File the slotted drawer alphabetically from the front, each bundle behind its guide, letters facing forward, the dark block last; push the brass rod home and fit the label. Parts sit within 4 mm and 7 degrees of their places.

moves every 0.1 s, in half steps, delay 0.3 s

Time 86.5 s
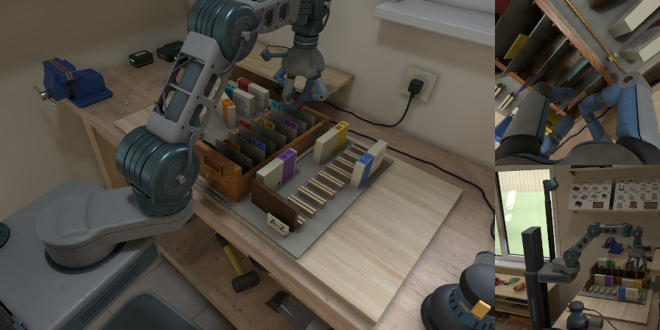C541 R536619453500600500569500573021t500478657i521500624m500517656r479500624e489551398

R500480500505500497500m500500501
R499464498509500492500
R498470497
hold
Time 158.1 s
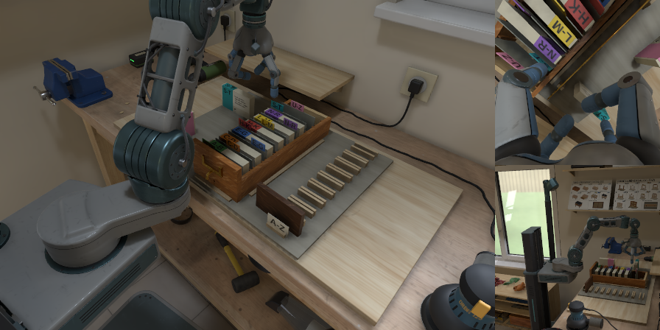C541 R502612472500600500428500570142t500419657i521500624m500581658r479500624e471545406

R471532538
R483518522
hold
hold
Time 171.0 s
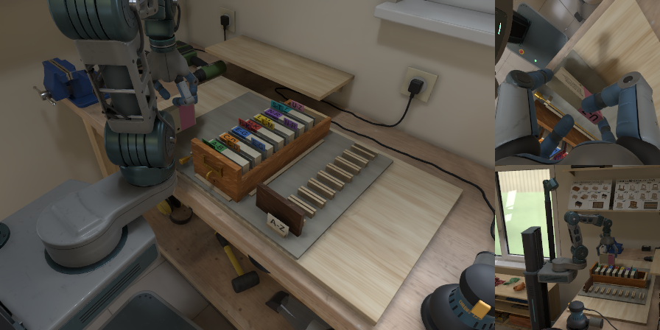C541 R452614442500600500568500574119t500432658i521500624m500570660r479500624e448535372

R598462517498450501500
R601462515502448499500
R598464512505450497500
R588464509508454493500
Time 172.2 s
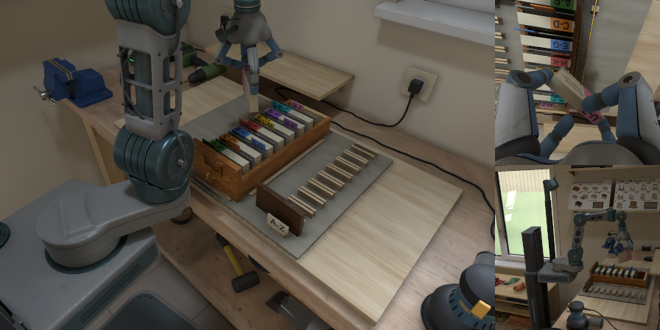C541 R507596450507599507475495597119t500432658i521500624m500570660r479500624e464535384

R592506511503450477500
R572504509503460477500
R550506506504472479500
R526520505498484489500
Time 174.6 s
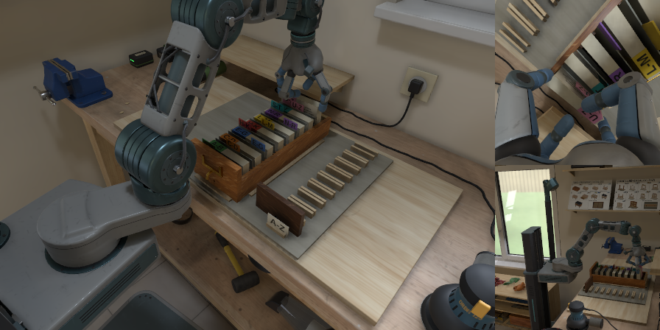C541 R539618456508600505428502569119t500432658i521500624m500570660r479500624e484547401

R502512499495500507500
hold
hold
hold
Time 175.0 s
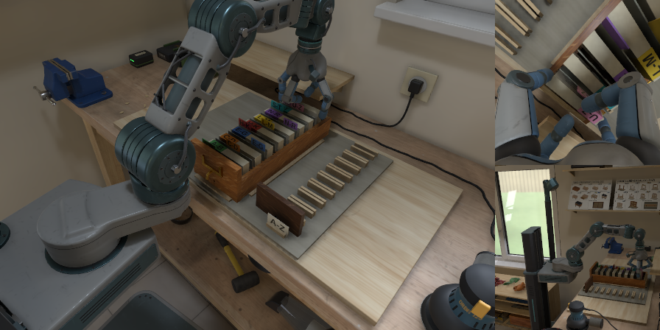C541 R539623456500600500428500569119t500432658i521500624m500570660r479500624e489552405

Rt500485499m500508499
Rt500483499m500510499
Rt500481497m500512498
R499502498t500489498m500511498
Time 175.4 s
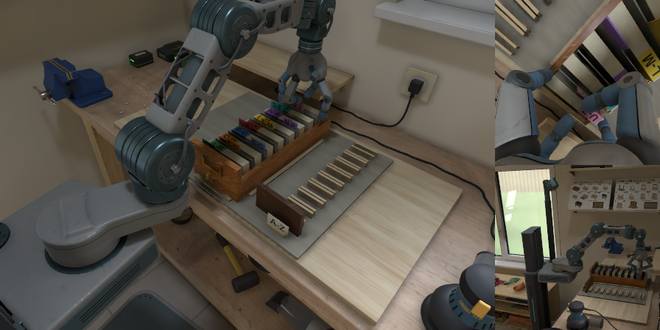C541 R539623456500600500428500569121t500430658i521500624m500570660r479500624e489553405

R500502500t500500501m500505499
Rt500505502m500501499
Rt500507501
hold
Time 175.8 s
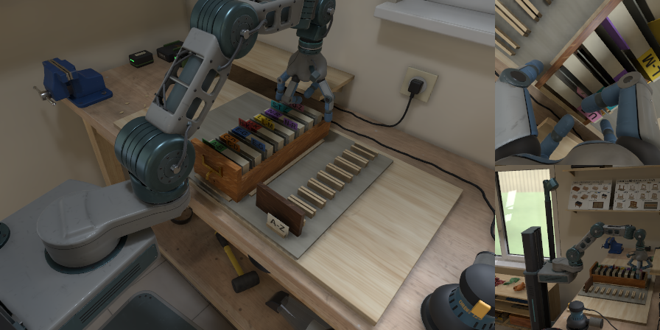C541 R539623456500600500428500569151t500412656i521500624m500582659r479500624e489552405

Rt500502500m500499499
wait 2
R499480498502500499500
R499460494502500496500
R493454476
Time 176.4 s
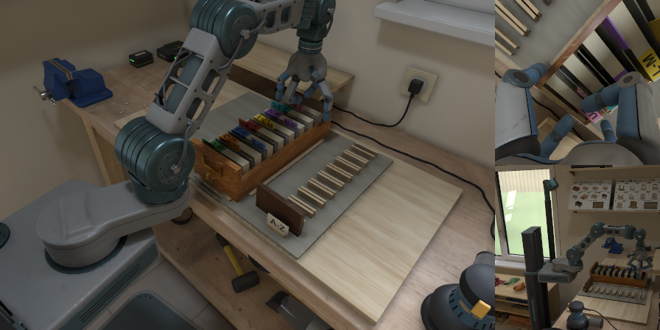C541 R540623456500600500428500569143t500419657i521500624m500581657r479500624e489553405

R487464454500502500500
R482470425499502503500
R476474400498502504500e475460417
R471482387e470460409
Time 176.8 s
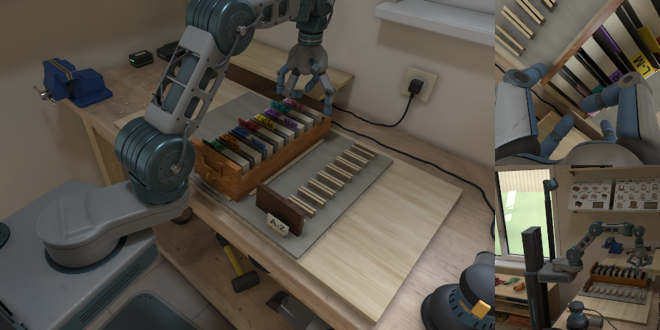C541 R539616453502600502428500569143t500419657i521500624m500581657r479500624e486548399

R471494383
R469500384
R469500384498502501500
R471498383
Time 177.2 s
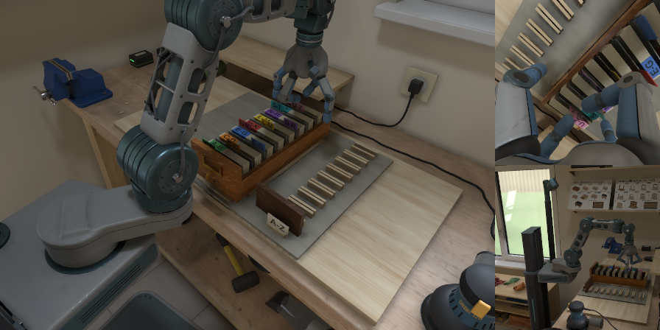C541 R533611432501600501429500570143t500419657i521500624m500581657r479500624e479539380

R469498384
R470500390
R475502401499502503500
R480508422
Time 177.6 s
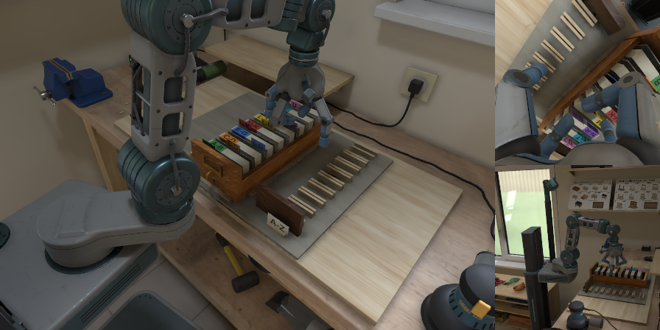C541 R527611407501600501429500571143t500419657i521500624m500581657r479500624e467534362

R484516437
R484530433
R481540421
R481536428
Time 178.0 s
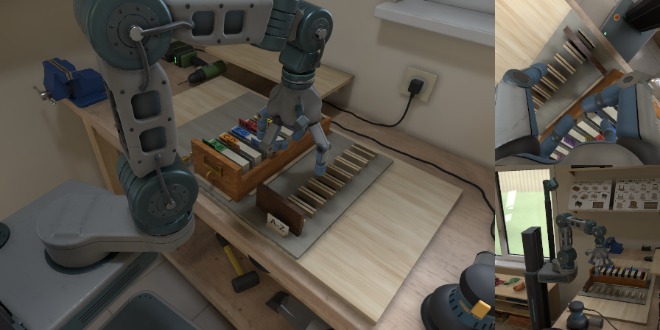C541 R522613387500600501430500571143t500419657i521500624m500581657r479500624e459534351

R486526448498502501500
R493514476
R498506492
hold
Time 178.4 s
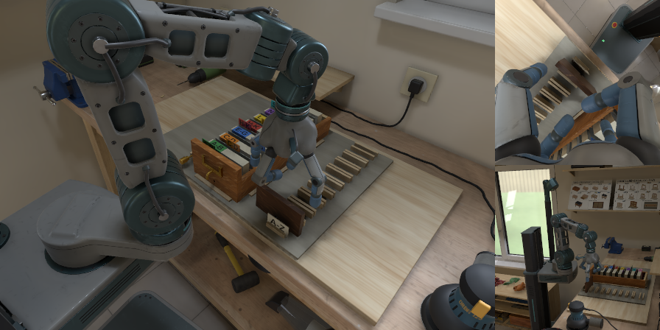C541 R518620372500600501430499571143t500419657i521500624m500581657r479500624e454534344

hold
R501512502
R499524503
R498528501
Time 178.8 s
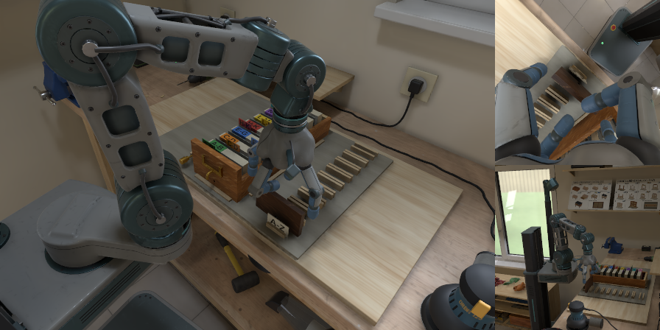C541 R517621370500600500431500572143t500419657i521500624m500581657r479500624e454534344

R498524501
R500514500
hold
hold
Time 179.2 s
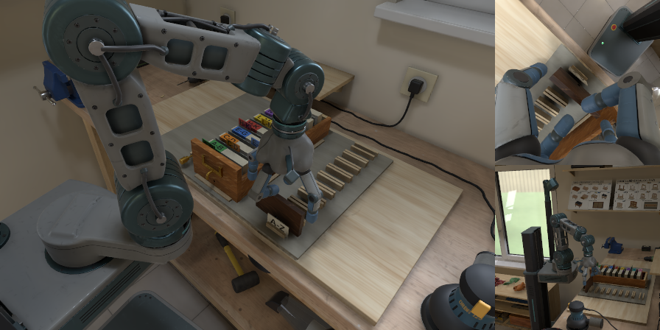C541 R517626370499600500431500572143t500419657i521500624m500581657r479500624e456534345

hold
Rt500510500m500484502
hold
Rm500484502
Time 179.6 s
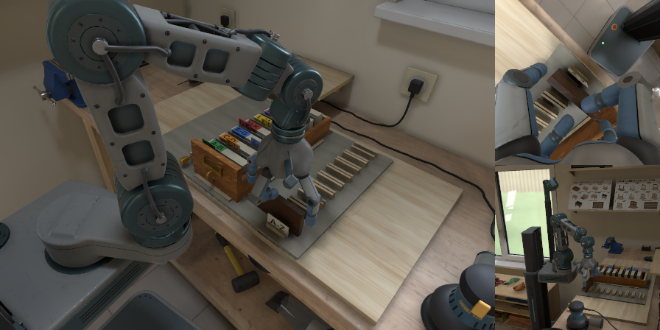C541 R517627370500600500431500572143t500419657i521500624m500581657r479500624e456534345

Rt500503500m500484501
Rt500504500m500484500
Rt500506500m500484500
Rt500510501m500486500
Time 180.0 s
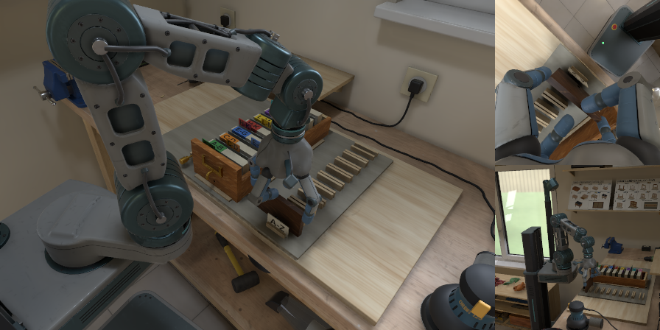C541 R517627370500600500431500572121t500427657i521500624m500567659r479500624e456534345

R500500500499498498500t500514501
Rt500518501
R498500501500500500500t500520501
hold
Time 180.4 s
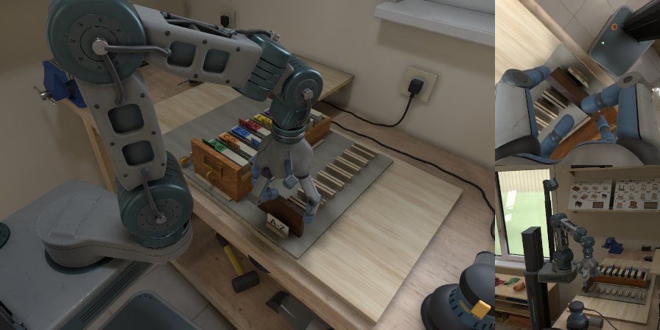C541 R517627370500600500430500572120t500426657i521500624m500565659r479500624e456534345

R500500500
R500496500
R500474500
R501450502
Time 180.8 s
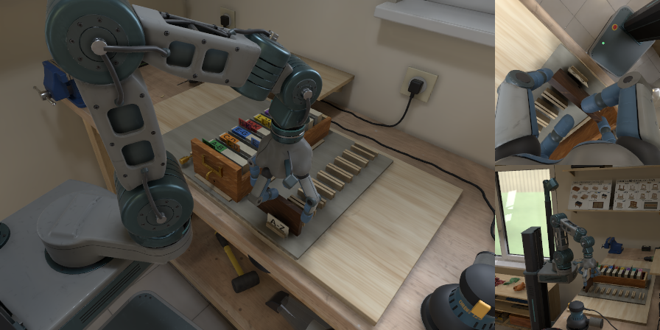C541 R517627370500600500430500572119t500432658i521500624m500570659r479500624e456534345

R503436510
R507434524
R515440554499500498500
R522448582
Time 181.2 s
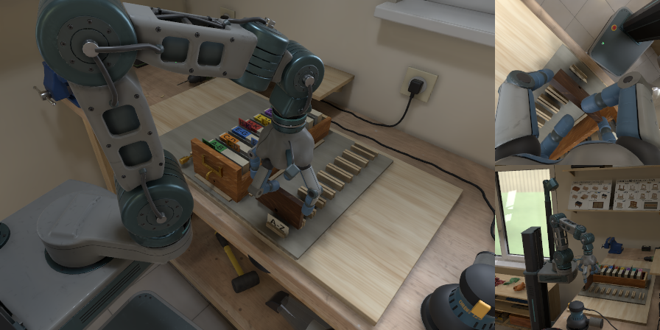C541 R517618371500600500430500572119t500433658i521500624m500571659r479500624e453534344

R527452602499498498500
R530452607500498496500
R527458609504498491500
R525466610506498487500
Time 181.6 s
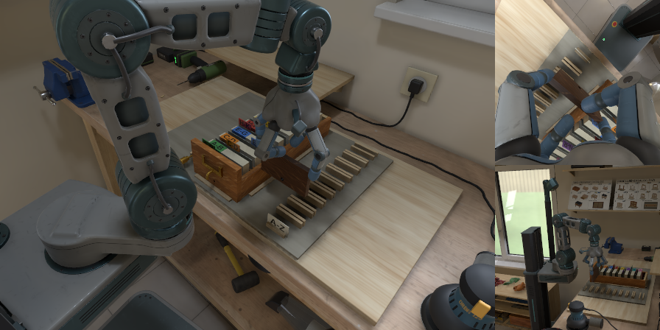C541 R522606387501600499430501571119t500433658i521500624m500571659r479500624e459534351

R526474612506498487500
R527482614509498488500
R529492613509498488500
R528496611511498487500
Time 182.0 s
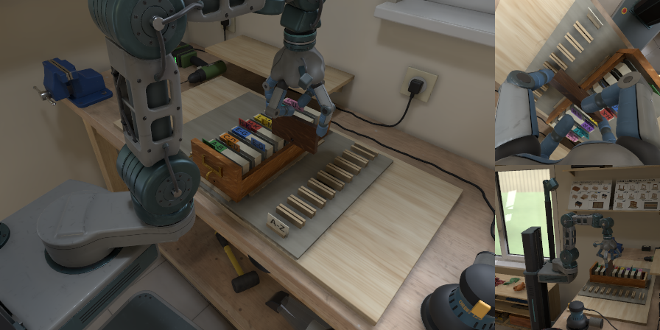C541 R528598411509600502429505571119t500433658i521500624m500571659r479500624e466534365

R528500611512498488500
R528502607512498488500
R524506585512500488500
R517508564513500490500
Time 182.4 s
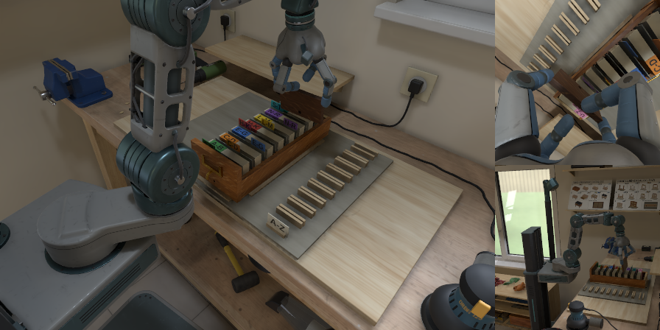C541 R534597435517598509429505570119t500433658i521500624m500571659r479500624e472536379

R512518553513498490500
R513530550511498491500
R512532544503500498500
R514528531496500505500
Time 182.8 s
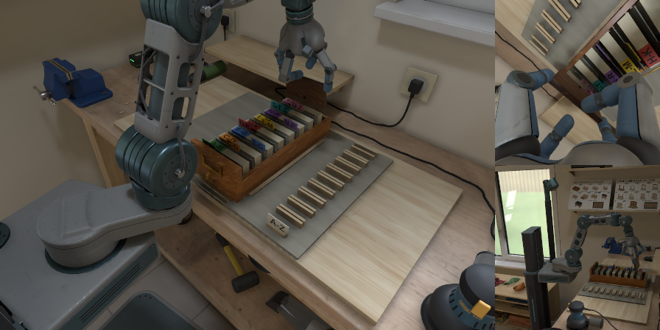C541 R538600451523596517429505570119t500433658i521500624m500571659r479500624e474539387

R513534518491500508500
R508540509491500508500
R502526503
R500508500498500501500
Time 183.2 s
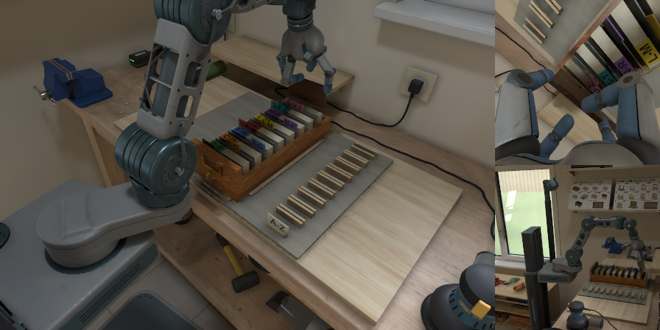C541 R541607458521597515429505570119t500433658i521500624m500571659r479500624e479543395

hold
hold
R501504497
R502506496500498500500
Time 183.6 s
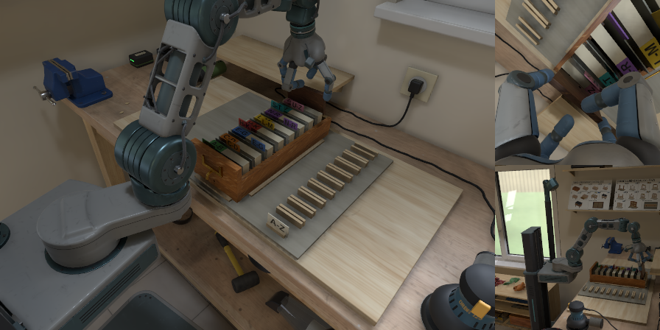C541 R541610459519597513429505570119t500433658i521500624m500571659r479500624e480544398

R502510499
R498514501
R495514503
R498514504
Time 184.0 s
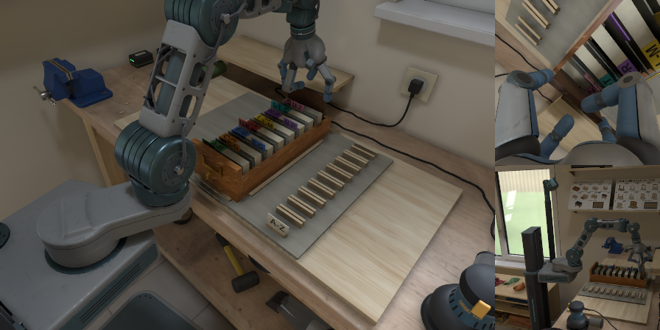C541 R541612459519597513428505569119t500433658i521500624m500571659r479500624e480544397

R507518508496500505500
R516524512491500512500
R519530512490500515500
R514532508490500515500
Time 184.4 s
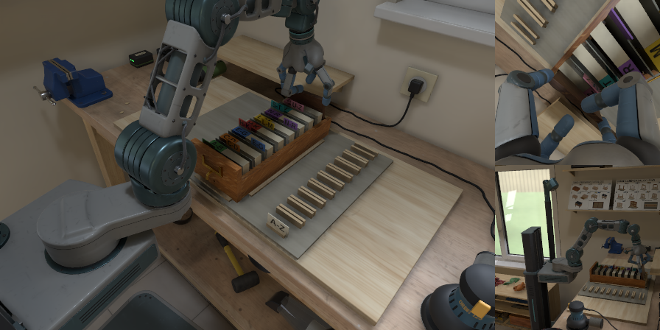C541 R541615459518598512428505569119t500433658i521500624m500571659r479500624e482545399

R507530505492502514500
R505528504492502514500
R504522502493500511500
R503514501495500507500
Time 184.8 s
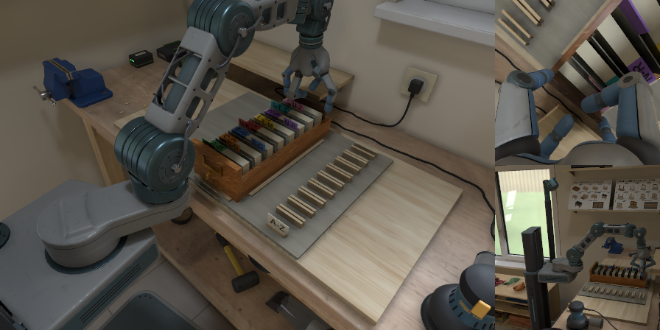C541 R544622461507600504428502569119t500433658i521500624m500571659r479500624e489554407

R500504500498500504500
R499500498
hold
hold
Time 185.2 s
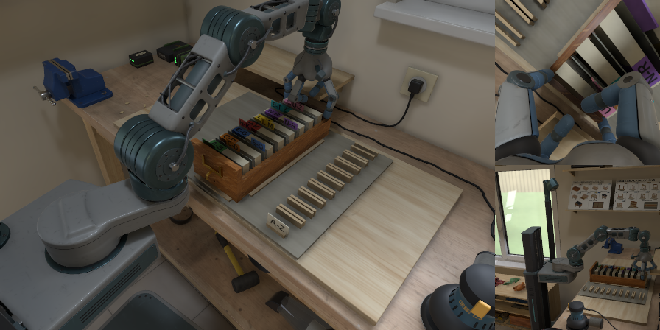C541 R544625461501600500428500569119t500433658i521500624m500571659r479500624e493559410

Rt500487500m500506500
Rt500484499m500507500
Rt500482498m500508499
R500500500t500488498m500509499
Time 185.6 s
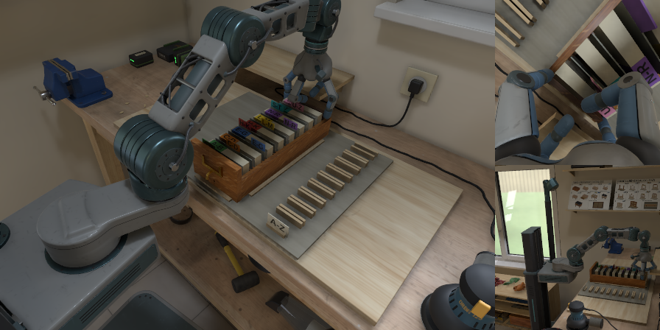C541 R544625461501600500428500569121t500431658i521500624m500571659r479500624e493559410

Rt500499500m500505499
Rt500504501
hold
Rt500503500m500500499
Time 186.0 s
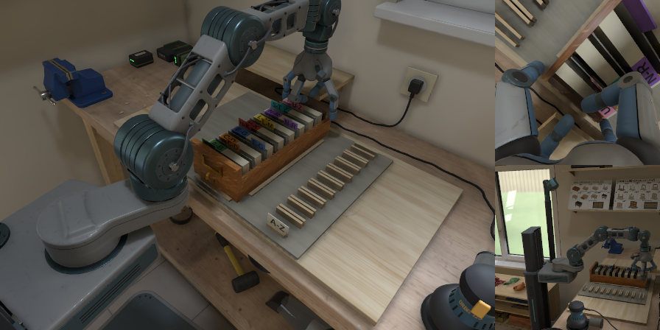C541 R544625461501600500428500569148t500413657i521500624m500581659r479500624e493559410

hold
Rt500501500
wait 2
R500482500
R500464500
R500458500
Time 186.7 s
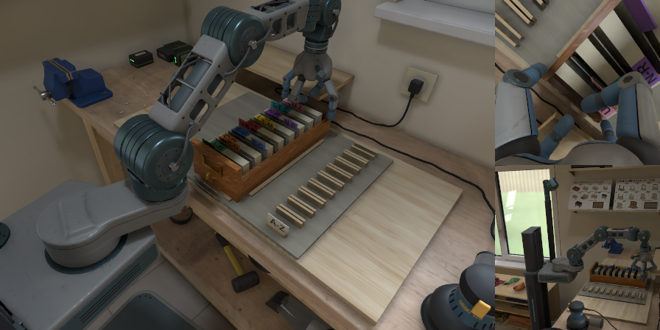C541 R544625461501600500428500569143t500419657i521500624m500581657r479500624e493559410

R500462500e512512500
R500478500e514512496
Re508506498
hold
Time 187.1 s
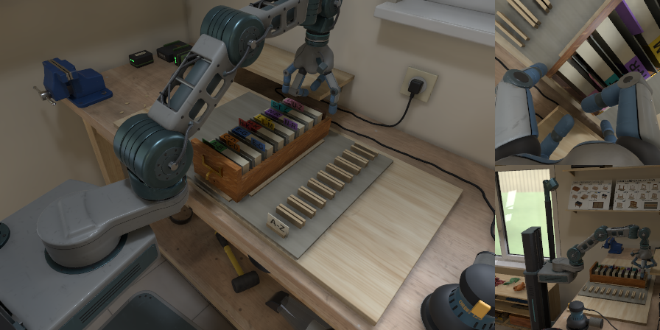C541 R544618461501600500428500569143t500419658i521500624m500581657r479500624e493560411

hold
Rt500512500i495500502m500493500r505500502
Rt500529502m500484503
Rt500528501i495500502m500484502r505500502
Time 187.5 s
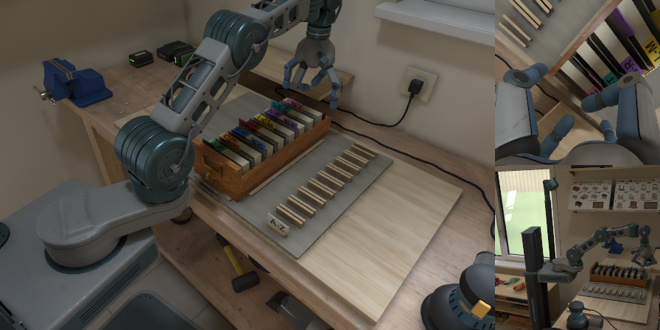C541 R544616461500600500428500569143t500419658i521500624m500581657r479500624e494561410

Rt500522501i495500502m500489503r505500502
Rt500520500i495500502m500490502r505500502
Rt500518500i496500502m500491502r504500502
Rt500518499i498500503m500490502r502500503
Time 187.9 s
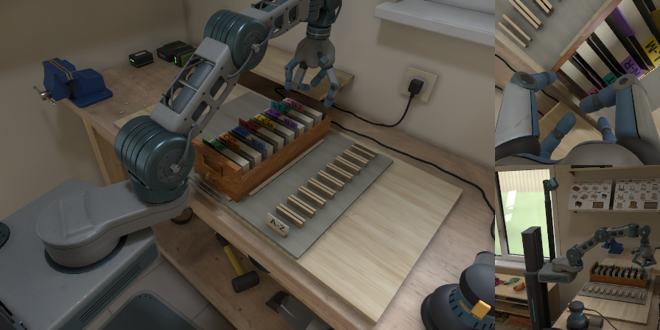C541 R544616461500600500428500569102t500446659i516500626m500567660r484500626e494561410

Rt500513498i500500504m500489501r500500504
Ri502500505m500489501r498500505
Rt500504499i502500505m500488500r498500505
Ri503500505m500489500r497500505
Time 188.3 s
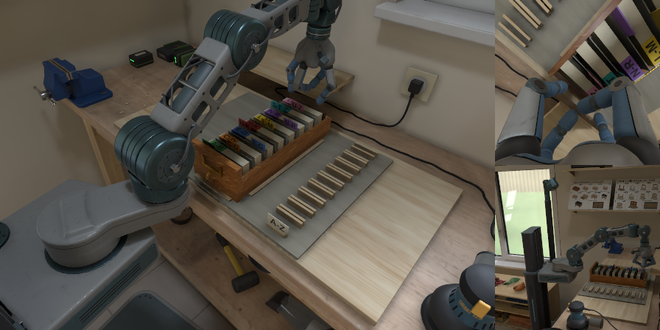C541 R544616461500600500428500569070t500468659i512500629m500557662r488500629e494561410

Ri503500505m500489500r497500505
R498496501502500499500i503500505m500489500r497500505
R496482500510500489500i503500505m500489499r497500505e470452476
R490470494517500481500i503500504m500489499r497500504e448424454
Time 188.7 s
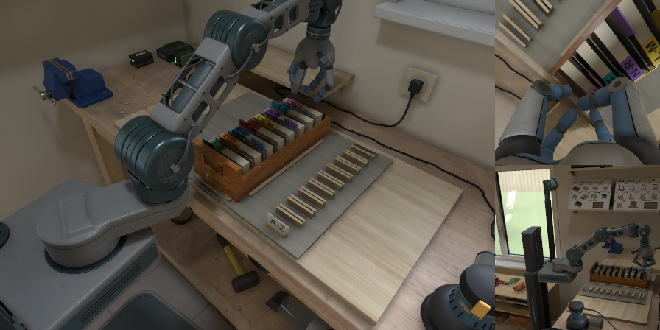C541 R544616461500600500428500569051t500474657i515500635m500544662r485500635e494561410

R467474487508500486500i503500504m500488498r497500504e443438466
R446488483493500495500i503500504m500489498r497500504e447464496
R421498484480500498500i503500504m500489498r497500504
R396498477477502497500i503500504m500489497r497500504
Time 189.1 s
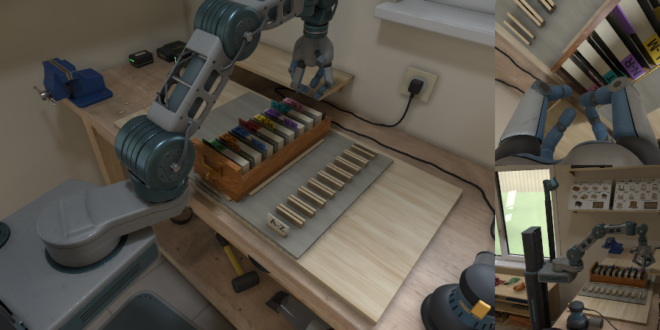C541 R543612461509599508428501569039t500474657i518500641m500531662r482500640e486549404

R384498468475502494500i504500504m500489497r497500504
R383504466474502492500i504500504m500489497r496500504
R382514469478500490500i504500504m500489497r496500504
R384524468481500488500i504500504m500492497r496500504
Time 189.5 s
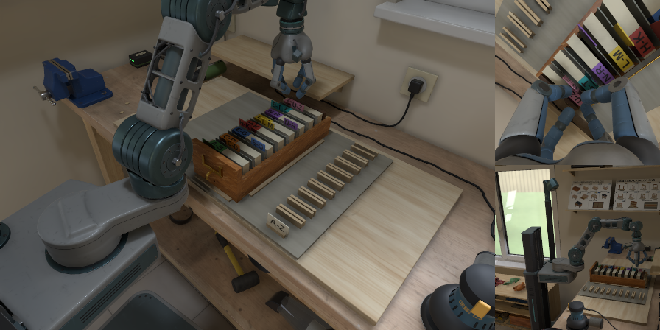C541 R525611456511599496429511569026t500474657i522500645m500519659r478500645e470543405

R389532465483500487500i504500504m500495498r496500504
R390540470484500488500i504500503r496500504
R392542473484500488500i504500503r496500503
R399538473487502489500i504500503r495500503
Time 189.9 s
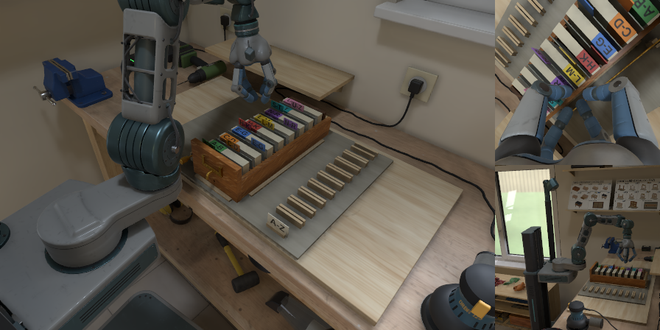C541 R501614448520596482431527567014t500474657i527500650m500507656r474500650e455537401

R420532477490502492500i504500503r495500503
R445524486493500495500i504500503r495500503
R473512493495500499500i504500503r496500503
R490504499i504500503r497500502
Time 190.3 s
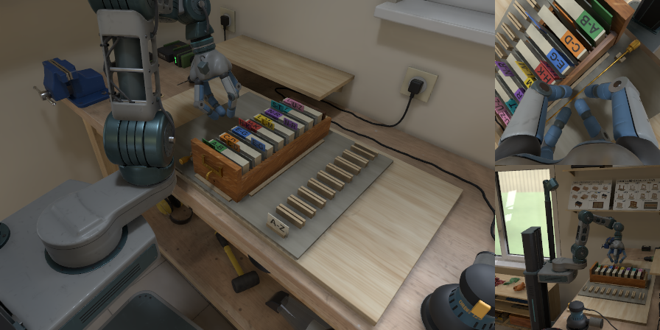C541 R480623442529592473434539564013t500474657i531500654m500506655r469500654e446535399

hold
Ri501500501r499500501
R502504499
R505522497
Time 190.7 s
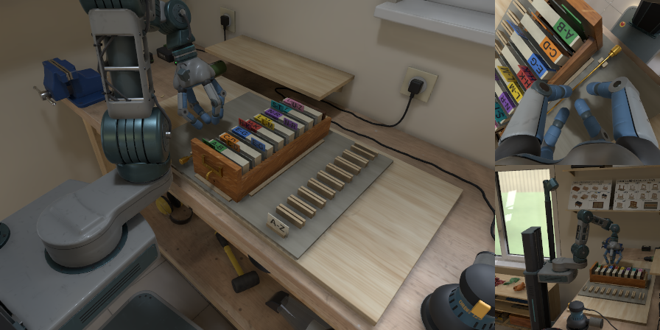C541 R475625441531590471435543563013t500474657i536500657m500506655r464500657e444535400

R508542493
R510554489
R512556488
R512546488
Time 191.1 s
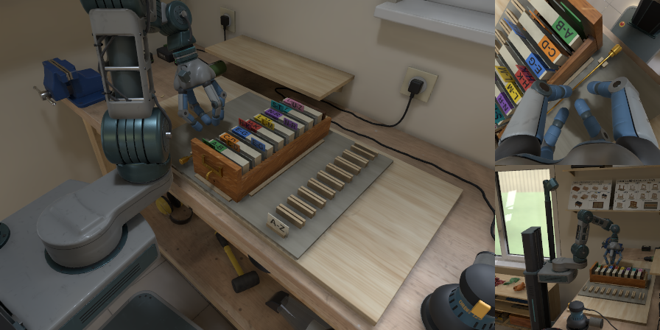C541 R475628440530590470435543563013t500474657i537500658m500506655r463500658e445536401

R512532488
R507516492
R502506496
R500500500
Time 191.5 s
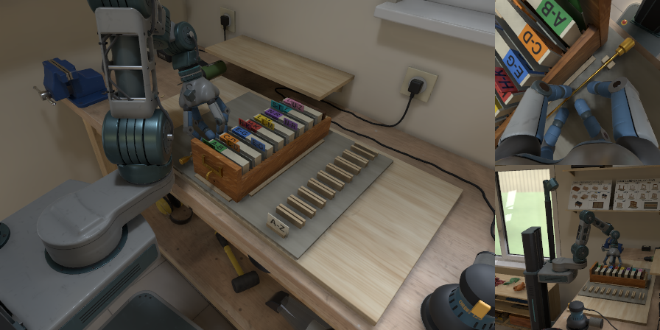C541 R478639438530590470435543563013t500474657i537500658m500506655r463500658e447537404

hold
Rt500511500
hold
Rt500509500
